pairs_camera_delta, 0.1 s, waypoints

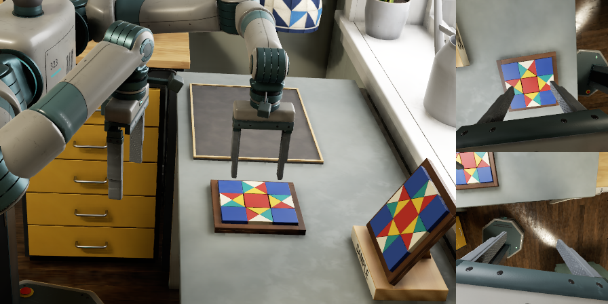R -192 41 1429, -8 87 48, -16 47 -87, 128. L 65 45 1706, -8 87 48, -100 -4 -9, 92. Camera 967, 8 -87 -48

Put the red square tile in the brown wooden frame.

R: position x=+0 y=+0 z=+0 | L: position x=-7 y=-25 z=-42 rotation rx=+0.5 ry=-0.5 rz=-0.1 grip=+36
